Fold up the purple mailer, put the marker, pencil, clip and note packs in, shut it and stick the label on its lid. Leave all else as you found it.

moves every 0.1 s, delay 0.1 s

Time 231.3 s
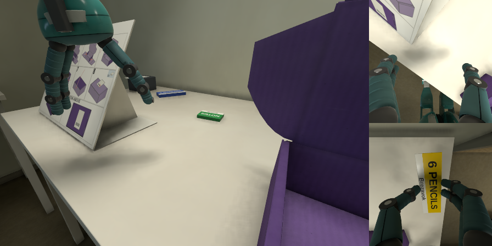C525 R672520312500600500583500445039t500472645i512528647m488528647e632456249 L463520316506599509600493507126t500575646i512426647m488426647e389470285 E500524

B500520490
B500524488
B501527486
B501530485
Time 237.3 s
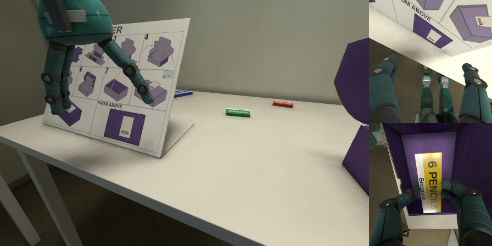C525 R596520280500600499535501594039t500472645i512528647m488528647e633439219 L463520315507599509600493507126t500575646i512426647m488426647e389470285 E500524

hold
hold
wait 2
R500499501
hold
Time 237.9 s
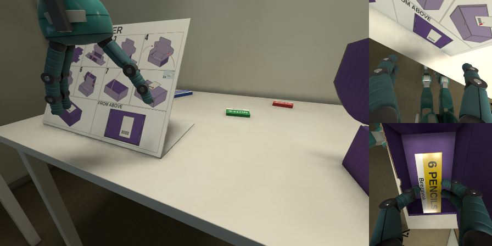C525 R596519280500600500535500594039t500472645i512528647m488528647e633439219 L463520316507599509599493507126t500575646i512426647m488426647e389470285 E500524

hold
hold
R499515500
R498531500
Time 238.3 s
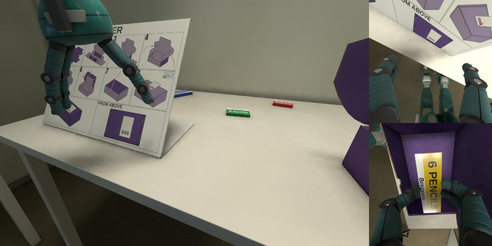C525 R596520281500600500535500594039t500472645i512528647m488528647e633439219 L463520316507599509599493507126t500575646i512426647m488426647e389470285 E500524

R499536500500499500500
R500535500
R500534500
R500533500
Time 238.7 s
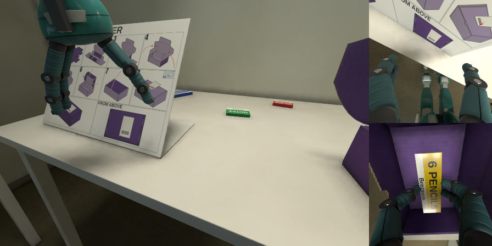C525 R596536281500600500535500594039t500472645i512528647m488528647e634442225 L463520316507599509599493507126t500575646i512426647m488426647e389470285 E500524

R500525500
R500516500
R500510499
R500506500
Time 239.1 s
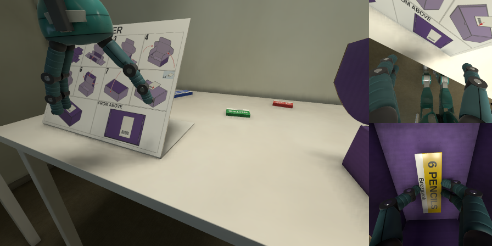C525 R596545281500600500535500594039t500472645i512528647m488528647e635446231 L463520316507599509600493507126t500575646i512426647m488426647e389470285 E500524

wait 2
Rt500509497i500492498m500493498
Rt500503499i500497499m500498499
Rt500499500i500501500m500501500
Rt500498500i500502500m500502500
Rt500497500i500503500m500503500
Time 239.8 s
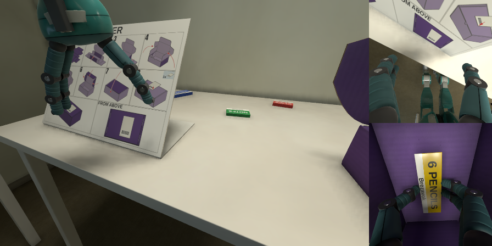C525 R596546281500600500535500594042t500471645i512529646m488530647e635447232 L463520316507599509599493507126t500575646i512426647m488426647e389470285 E500524

Rt500495500i500504500m500504500
Rt500486500i500513500m500513500
Rt500475500i500524500m500523500
Rt500472499i500527499m500527499
Rt500479499i500524498m500523498
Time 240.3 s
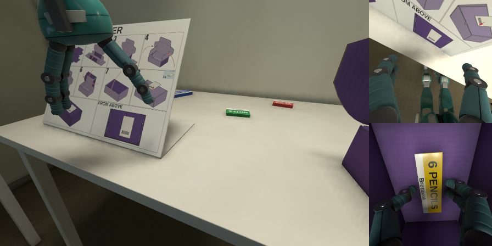C525 R596546281500600500535500594065t500458645i512540647m488540647e635447232 L463520316507599509599493507126t500575646i512426647m488426647e389470285 E500524

Rt500496500i500516497m500512498
Rt500505501i500499500m500497500
Rt500507501i500492501m500492501
Rt500506500i500490501m500492501
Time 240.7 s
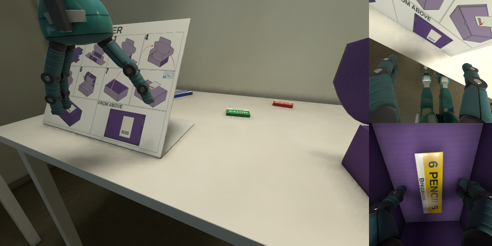C525 R596547281500600500535500594103t500441645i512562645m488561645e635447232 L463520316507599509599493507126t500575646i512426647m488426647e389470285 E500524

Rt500505500i500493501m500495501
Rt500505500
hold
Rt500500501i500496501m500496501
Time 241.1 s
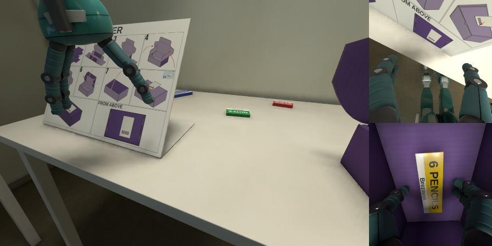C525 R596546281500600500535500594088t500447645i512552646m488553647e635447232 L463520316507599509599493507126t500575646i512426647m488426647e389470285 E500524

Rt500505501i500493500m500492500
Rt500509500i500491500m500490500
R500501499t500508500i500494500m500493500
Rt500505500i500499500m500499500
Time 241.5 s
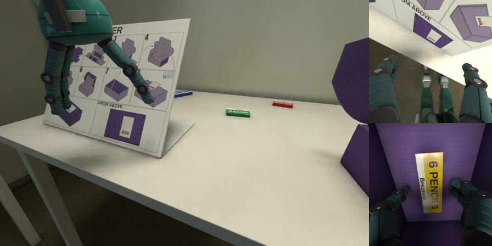C525 R596546281500600500535500594079t500450646i512546647m488547647e635447232 L463520316507599509599493507126t500575646i512426647m488426647e389470285 E500524

R500499500t500500501i500503500m500502500
R500489500t500498500i500504500m500504500
R500476500t500495500i500505500m500505500
R500462500t500494499i500505500m500505500
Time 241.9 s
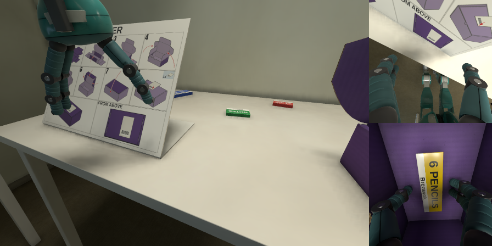C525 R596544281500600500535500594075t500454646i512546647m488546647e635446230 L463520316507599509600493507126t500575646i512426647m488426647e389470285 E500524

R500453500i500504500m500504500e498489476
R500450500e498492477
R499453499e498494481
R500471499
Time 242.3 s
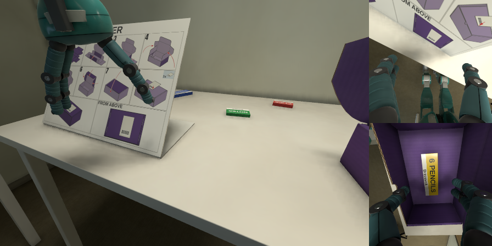C525 R596525281500600501535499594085t500448645i512551647m488551647e634441221 L463520316507599509599493507126t500575646i512426647m488426647e389470285 E500524

hold
hold
hold
hold
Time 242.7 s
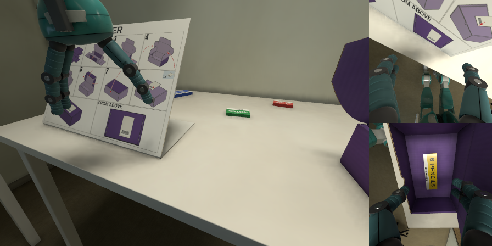C525 R596518280500600500535500594086t500448645i512551647m488551647e633440218 L463520316507599509599493507126t500575646i512426647m488426647e389470285 E500524

R500500500
B499501502
B495506508
B490513517
B485520525
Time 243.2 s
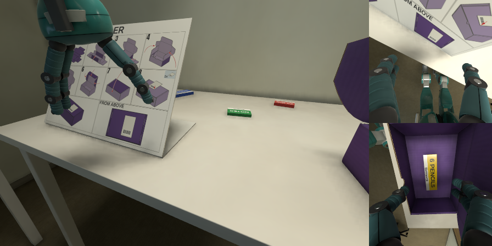C525 R596518281500600500535500594086t500448645i512551647m488551647e633440218 L463520315506599509600493507126t500575646i512426647m488426647e389470285 E500524

R497498499500500500500 B481526532
B478530537
B477532540
R500500499 B476532541
